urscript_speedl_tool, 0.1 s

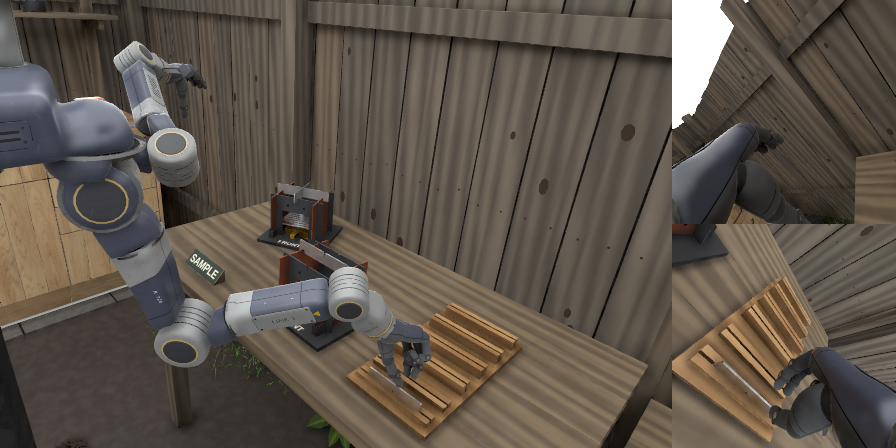R 167 614 663, 24 94 -24, 72 0 69, 19, tips 15 30 124, 24 64 126, 6 64 125, -10 40 66, -21 39 60. L -381 246 1303, 15 84 52, -23 54 -81, 96, tips 15 12 123, 21 -106 124, 4 -106 125, -13 -107 122, -28 -104 102. Base. Camera 695, 3 42 91, 100 -6 0

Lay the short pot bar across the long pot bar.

speedl(in_tool([0.015, -0.004, 0.074, 0.00, 0.00, 0.00]), a=5) # right
rq_move(204) # right
set_thumb([0.000, 0.000, 0.000]) # right
set_index([0.000, 0.000, 0.000]) # right
set_middle([0.000, 0.000, 0.000]) # right
set_ring([0.000, 0.000, 0.000]) # right
set_little([0.000, 0.000, 0.000]) # right
speedl(in_tool([0.000, 0.000, 0.000, 0.00, 0.00, 0.00]), a=5) # left
rq_move(0) # left
set_thumb([0.000, 0.000, 0.000]) # left
set_index([0.000, 0.000, 0.000]) # left
set_middle([0.000, 0.000, 0.000]) # left
set_ring([0.000, 0.000, 0.000]) # left
set_little([0.000, 0.000, 0.000]) # left
set_base([0.000, 0.000, 0.00])
